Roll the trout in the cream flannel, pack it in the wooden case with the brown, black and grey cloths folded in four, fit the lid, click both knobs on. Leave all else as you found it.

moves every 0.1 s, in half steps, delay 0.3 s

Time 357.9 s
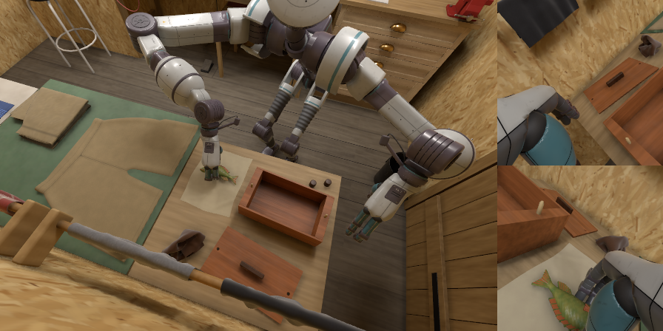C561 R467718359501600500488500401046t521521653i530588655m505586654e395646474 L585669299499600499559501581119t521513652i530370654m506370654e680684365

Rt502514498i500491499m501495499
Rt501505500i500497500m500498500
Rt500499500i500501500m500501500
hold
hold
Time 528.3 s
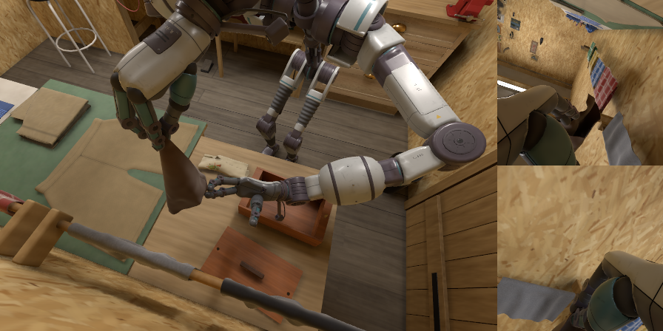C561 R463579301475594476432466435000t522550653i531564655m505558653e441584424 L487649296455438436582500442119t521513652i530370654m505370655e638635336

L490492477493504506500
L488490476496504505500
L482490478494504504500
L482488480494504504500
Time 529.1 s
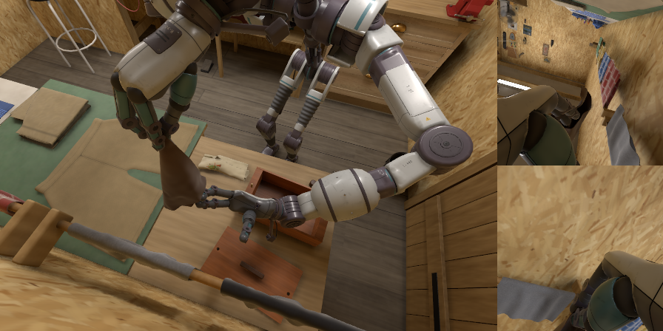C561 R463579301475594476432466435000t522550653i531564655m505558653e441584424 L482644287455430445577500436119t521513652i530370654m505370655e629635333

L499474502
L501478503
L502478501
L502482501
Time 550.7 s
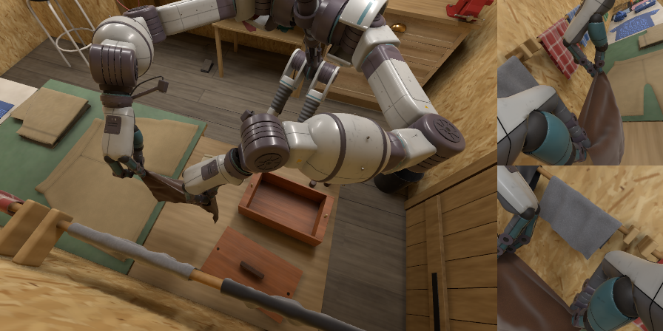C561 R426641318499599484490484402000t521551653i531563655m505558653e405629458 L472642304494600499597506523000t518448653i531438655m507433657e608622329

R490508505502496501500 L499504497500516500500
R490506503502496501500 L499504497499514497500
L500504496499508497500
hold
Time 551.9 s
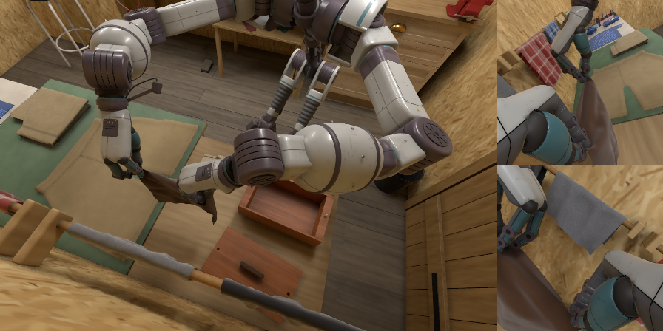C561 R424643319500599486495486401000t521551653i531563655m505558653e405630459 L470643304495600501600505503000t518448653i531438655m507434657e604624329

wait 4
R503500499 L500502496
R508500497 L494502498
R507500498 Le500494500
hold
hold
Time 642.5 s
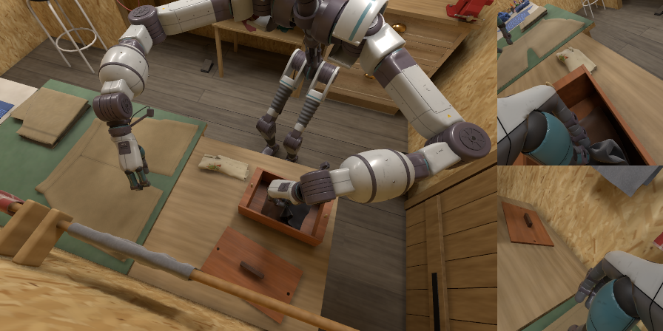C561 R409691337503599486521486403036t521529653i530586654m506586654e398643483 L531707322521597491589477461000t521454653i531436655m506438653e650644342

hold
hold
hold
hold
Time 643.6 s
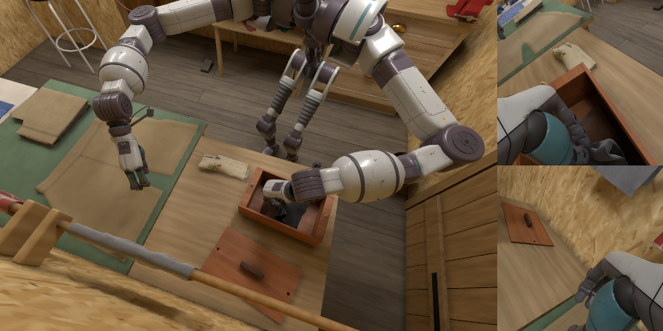C561 R409691337503599486521486403036t521529653i530586654m506586654e398643483 L530709323524597490589474461001t521452652i530431655m506429653e647645340

Li500499500
Lt500499500
hold
hold
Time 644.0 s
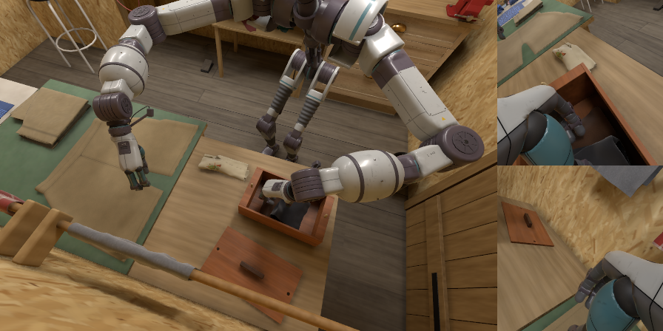C561 R409691337503599486521486403036t521529653i530586654m506586654e398643483 L529709323524597490589474461041t521473653i530411654m506412654e647645340

hold
L500498500
hold
L498498499
hold
L499498502
hold
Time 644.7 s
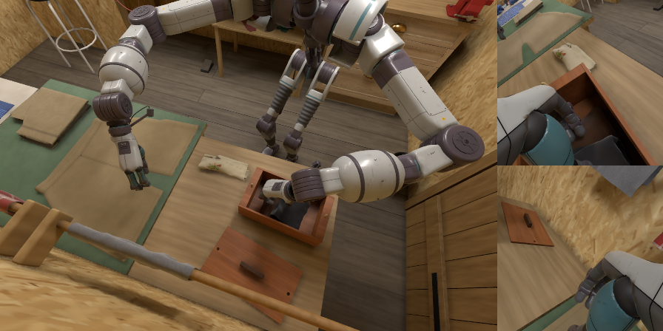C561 R409691337503599486521486403036t521529653i530586654m506586654e398643483 L529709323524597490589474461040t521472653i530412654m506412655e647645340

hold
L498500499
hold
hold
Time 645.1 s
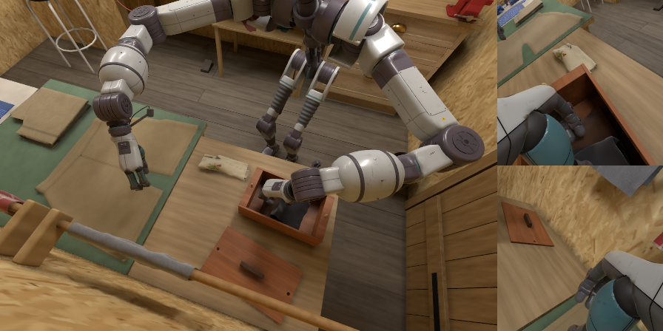C561 R409691337503599486521486403036t521529653i530586654m506586654e398643483 L529709323524597490589474461040t521472653i530412654m506412655e647645340

L500498500
hold
hold
hold
L502484501501500503500
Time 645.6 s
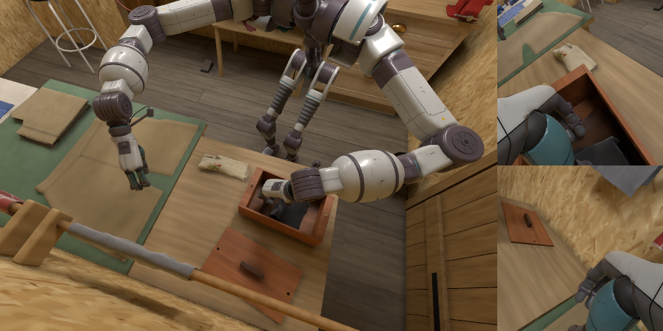C561 R409691337503599486521486403036t521529653i530586654m506586654e398643483 L529708323524597490589474461040t521472653i530412654m506412655e647645340

L503464499502500507500
L505450498505498510500
L506444496506494513500
L507438492506488517500
L508436490507484522500
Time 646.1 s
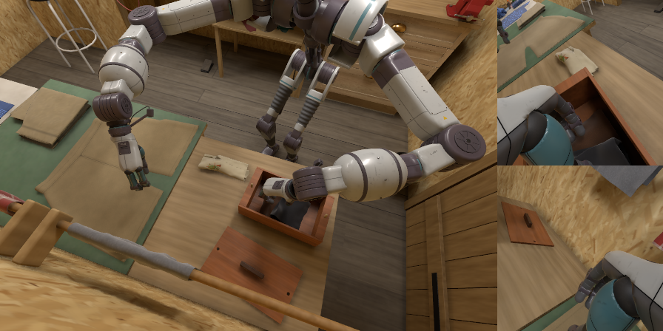C561 R409691337503599486521486403036t521529653i530586654m506586654e398643483 L529703323520597491589478461040t521472653i530412654m506412655e650643341

L509438486507484522500
L509442486507484520500e538476519
L507450488506486517500
L504460489505490515500
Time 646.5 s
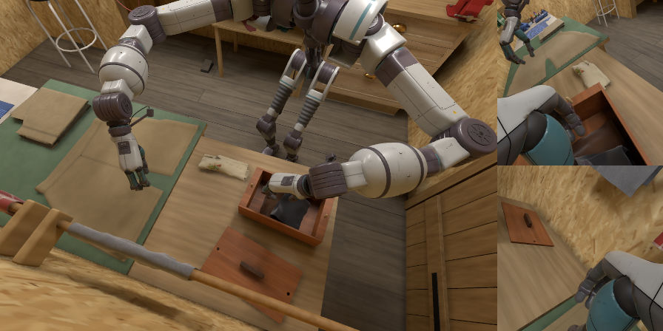C561 R409691337503599486521486403036t521529653i530586654m506586654e398643483 L530688321505600498595494470040t521472653i530412654m506412655e658640345

L502478494503494508500
hold
hold
hold
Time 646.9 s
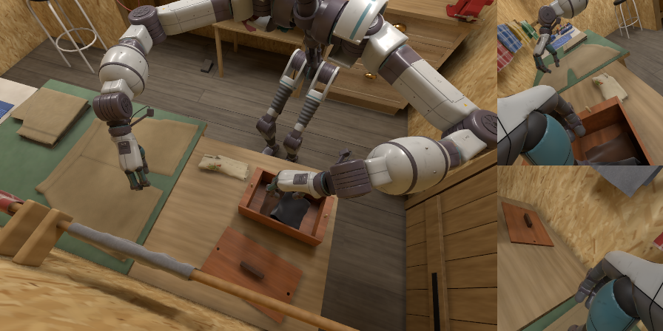C561 R409691337503599486521486403036t521529653i530586654m506586654e398643483 L531679319495600501597505478040t521472653i530412654m506412655e664636348

hold
R504486500496500499500t500497500i500503500m500503500 L498486495499494502500t500502500i500498500m500498500
R507470498492502499500t500494500i500506500m500506500 L493470489500486504500
R510460497490504498500 L490458488500482506500
R512458496488502498500 L488454487499480508500
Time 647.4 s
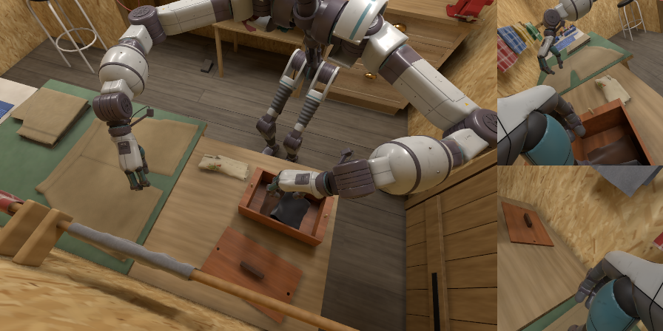C561 R409690337503599485521485403038t521529653i530587654m506587654e398643483 L531678319495600501598506480041t521473653i530412654m506411655e664636348

R513454494486502497500 L486452482499480508500
R514452492485504499500e496490516 L484450479499478508500
R514448490485504499500e496484511 L480446480499476508500
R515444489486504497500e497488507 L478440479498474510500
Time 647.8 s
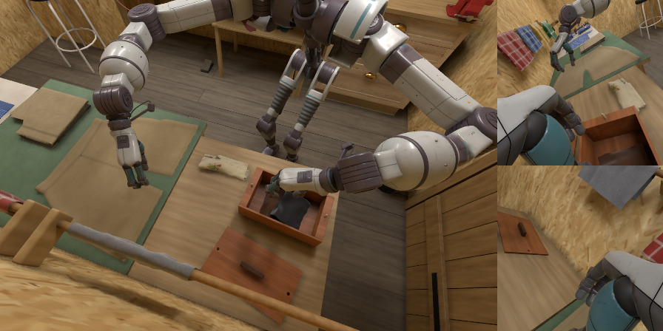C561 R411682336504597478519478404048t521524653i530592654m506592654e397642486 L528670316490599500599510492044t521474653i530410654m506410655e665634349

R518440487484504496500e498492506 L476438478498472510500
R518436486482504497500e498490506 L475434476498472510500
R518434486482504497500e499490504 L471432474498472512500
R520432482482504497500e499492502 L470430472496470511500
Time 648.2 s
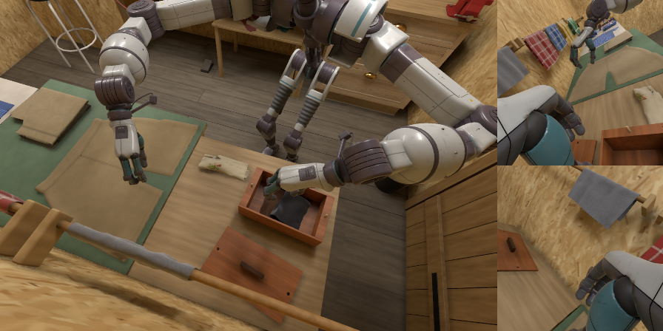C561 R414670333505594467515467407048t521524653i530592654m506592654e396639488 L524657311483599498598517511044t521474653i530410654m506410655e663632348

R522430481479506499500e499496502 L468428473493470512500
R523428479477506498500e500496496 L464422471492470514500
R526424476475508499500 L459416472491470514500
R528420470473508498500 L456414470489470513500
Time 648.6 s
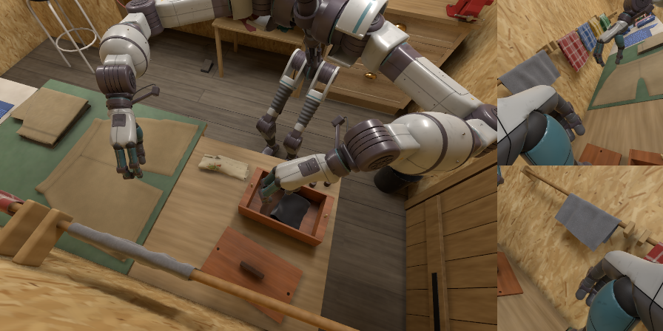C561 R419653328505588453510452413048t521524653i530592654m506592654e396637488 L516640304476597491590526534044t521474653i530410654m506410655e659629345

R528420466473508498500 L451414471489470513500e450478475
R526424465475510499500 L450418468489470513500e443474474
R525426462474510501500 L450422468487472512500
R524430460474508501500 L451430466487472512500
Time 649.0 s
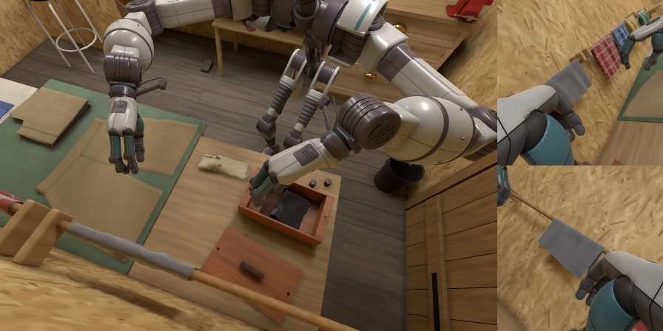C561 R425634322503577437505436423048t521524653i530592654m506592654e397638485 L507621298469593479577537551044t521474653i530410654m506410655e649625340

R520438458475508499500 L451440465489472513500
R514444458475510499500 L453452461489472513500
R507452458477510498500 L456460458491474514500e440490484
R504458456482510497500 L459468457492478516500e449494487
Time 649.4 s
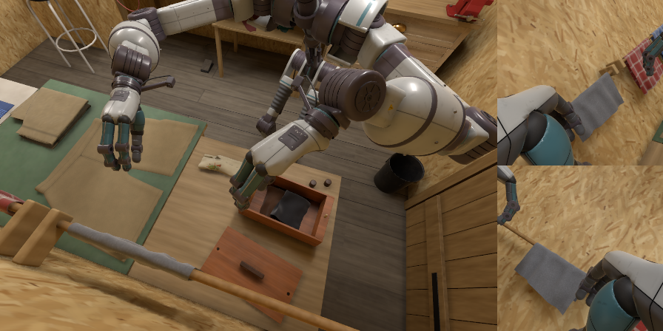C561 R430620314500566425500425434048t521524653i530592654m506592654e400644475 L498606291467588467563547562044t521474653i530410654m506410655e635621334

R502462454484510498500 L461474455494480517500e447500488
R500466449484512498500 L462478454494480515500e450502490
R498470450484510496500 L465482452495482513500
R495480451486510497500 L466490455495482513500
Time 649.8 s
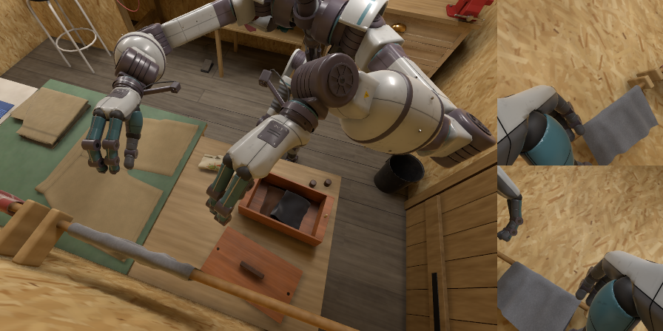C561 R432608303495553415494415447048t521524653i530592654m506592654e407652462 L487597280463582456543557570044t521474653i530410654m506410655e623620331

R494478455486510497500 L469490458495484513500
R495486462488508498500 L475494465496486509500
R498492478 L487496478498492506500
L494500493
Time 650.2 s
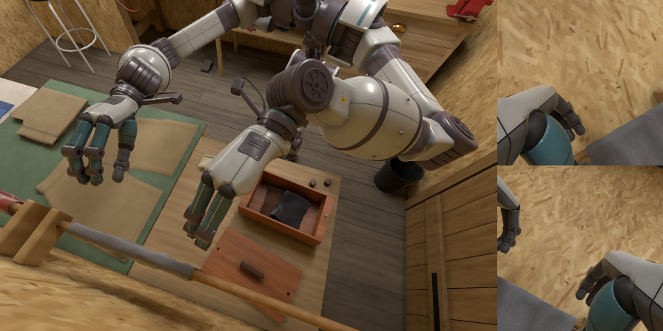C561 R431601294491545411489411456048t521524653i530592654m506592654e415658450 L480593271461577450529562573044t521474653i530410654m506410655e612620329

L499500502
hold
hold
hold
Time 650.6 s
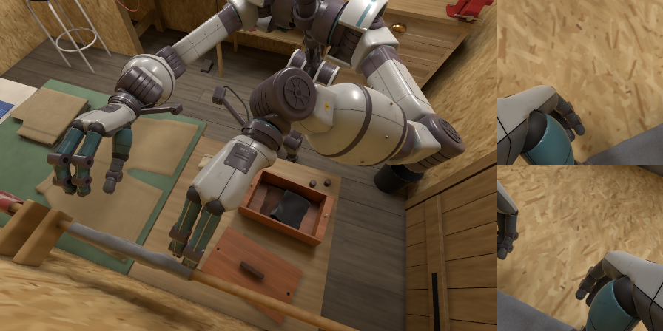C561 R430600290489542410487409460048t521524653i530592654m506592654e418660446 L477592267461575447524564573044t521474653i530410654m506410655e609621329

hold
hold
R500502494 L497504497
R499506485 L494510493
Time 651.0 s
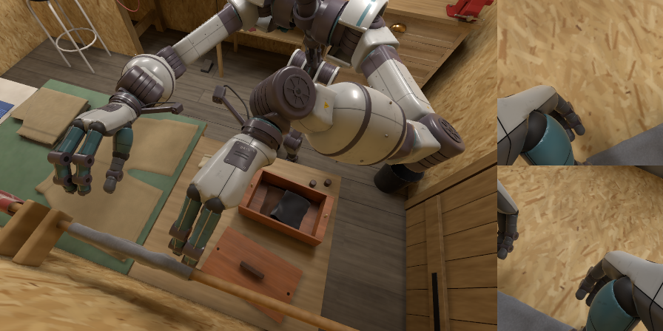C561 R430600290489542410487409460048t521524653i530592654m506592654e418661446 L478592267461575447524564573044t521474653i530410654m506410655e609621329

R498510478 L492516488e496504500
R498512476 L490520488e494502500
R498512476 L490520488e494504500
R497516475 L488524487e492510499
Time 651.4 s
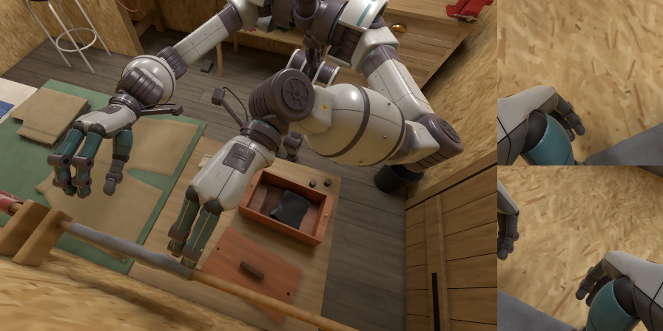C561 R430601287489542410487409460048t521524653i530592654m506592654e420660444 L476594266461575447524564573044t521474653i530410654m506410655e608621329

R495510473 L487518484e492508499
R496516471 L489526485e492512499
R496512471 L489524485e492510499
R497510473 L487522484
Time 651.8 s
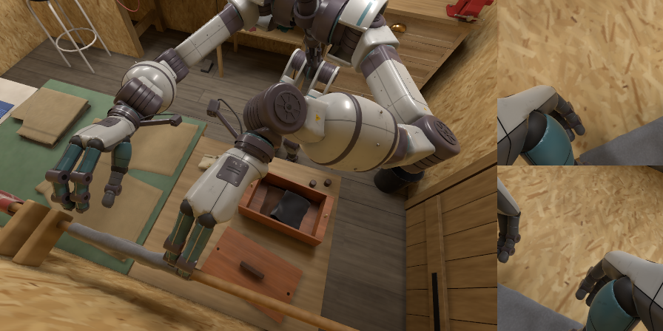C561 R430604281489542410487409459048t521524653i530592654m506592654e422660441 L474599263461575447524564573044t521474653i530410654m506410655e606623329

R498512476 L488520487
R496508477 L490518488
R497508480 L492516488
R499508485 L495514490
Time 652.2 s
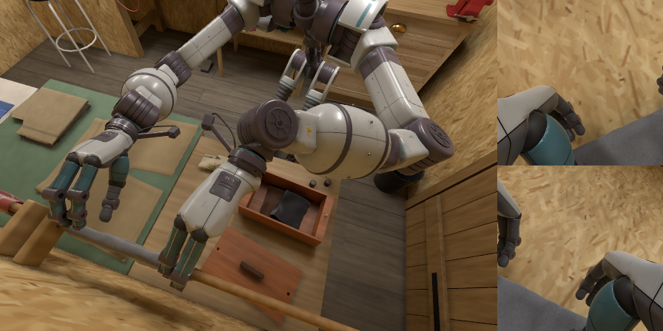C561 R429607276489542410487410459048t521524653i530592654m506592654e425660437 L471603260461576447524564573044t521474653i530410654m506410655e604625329

R499504491 L498508495
hold
hold
L500500500
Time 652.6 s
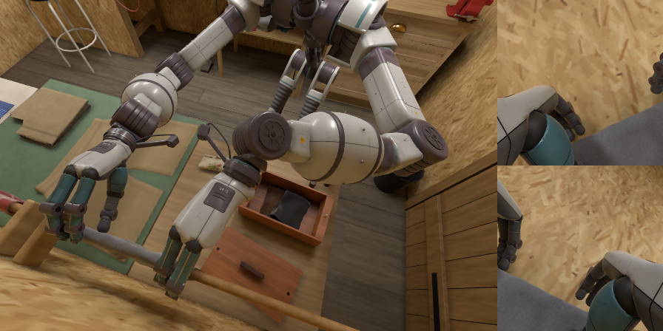C561 R429608272489542410487409459048t521524653i530592654m506592654e427660434 L470606257461575447524564573044t521474653i530410654m506410655e603627329

hold
Rt500504500i500498500m500497500 Lt500497500i500503500m500504500
Rt500505500i500496500m500496500 Lt500495500i500504500m500505500
Rt500505500m500496500 Li500504500m500505500
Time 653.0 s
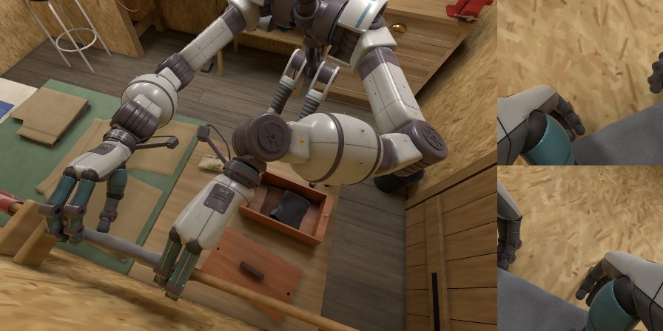C561 R429608272489542410487409460048t521524653i530592654m506592654e427660434 L470606257461575447524564573044t521474653i530410654m506410655e603627329

Rt500504500i500496500m500496500 Lt500496500i500504500m500505500
Rt500503500i500496500m500496500 Lt500497500i500504500m500505500
Rt500503500i500496500m500496500 Lt500497500i500504500m500505500
Rt500503500i500496500m500496500 Lt500497500i500504500m500505500
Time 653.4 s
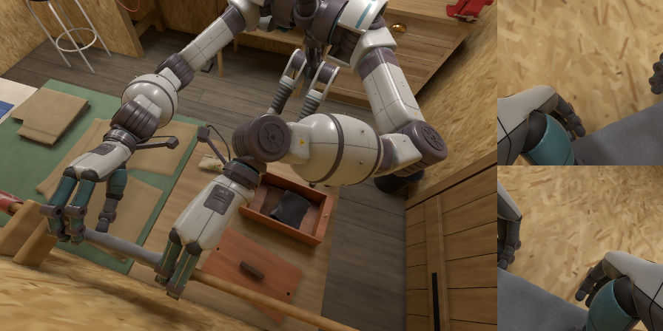C561 R429608272489542410487409460038t522529653i530588654m506587654e427660434 L470606257461575447524564573033t521469653i530415654m506416655e603627329

Rt500503500i500496500m500496500 Lt500497500i500504500m500505500
Rt500503500i500496500m500496500 Lt500496500i500504500m500505500
Rt500503500i500496500m500496500 Lt500496500i500504500m500506499
Rt500504500i500496500m500496500 Lt500496500i500505500m500506499
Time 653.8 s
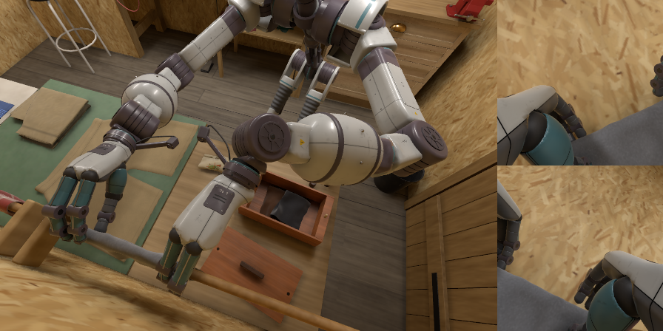C561 R429608271489542410487409460031t522532653i530583654m506583654e427660434 L470606257461575447524564573025t522466653i530419654m506421655e603627329

Ri500496500m500496500 Lt500496500i500505500m500504499
Rt499504500i500496500m500496500 Lt500496500i500506500m500502499
Rt499504500i500496500m500496500 Lt500496500i500507499m500501499
Rt500504500i500496500m500495500 Lt500496500i500503499
